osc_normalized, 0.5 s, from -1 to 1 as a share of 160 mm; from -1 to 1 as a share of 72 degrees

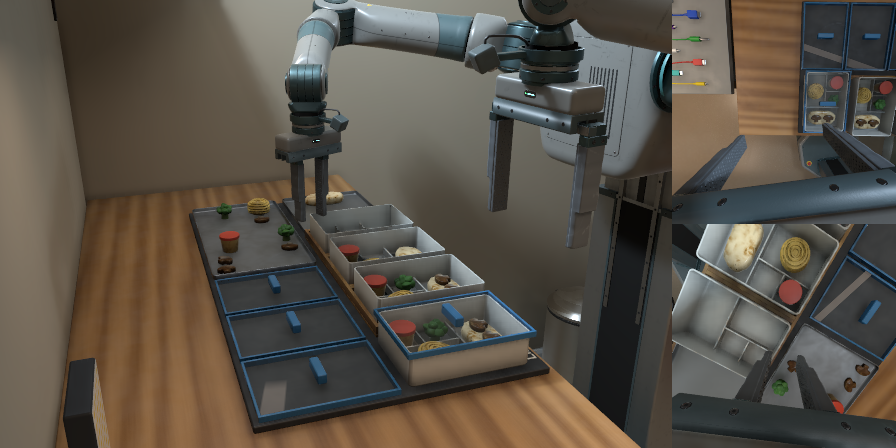R 591 -244 942, 0 0 -100, 98 22 0, 41. L 552 348 1115, 0 0 -100, 0 -100 0, 128. Base. Camera 1098 928 1399, -40 -84 -35, -90 44 -2

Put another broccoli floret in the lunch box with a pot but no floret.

[0.103, -0.363, -0.134, -0.002, -0.001, -0.219, 0.36, 0.000, -0.002, 0.001, 0.000, 0.000, 0.000, -1.00, 0.000, 0.000, 0.000]
